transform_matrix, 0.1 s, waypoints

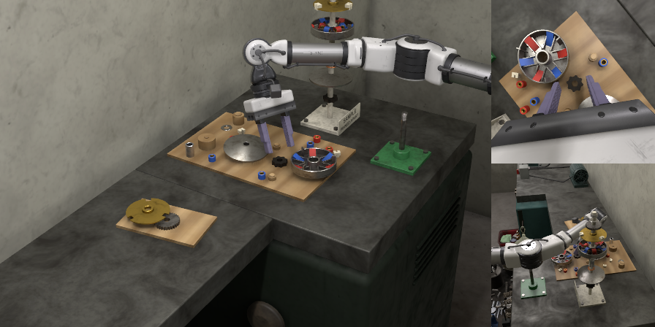R 852 -2 919, -30 30 -91, 70 72 0, 49. Base. Camera 463 1551 1856, 25 -81 -52, -96 -27 -3
matrix: -0.649 0.699 -0.301 0.852 0.633 0.715 0.296 -0.002 0.422 0.001 -0.907 0.919; gripper: 0.049
base: 0.000 0.000 0.000

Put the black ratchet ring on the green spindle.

matrix: -0.661 0.689 -0.297 0.852 0.623 0.725 0.295 -0.002 0.419 0.010 -0.908 0.915
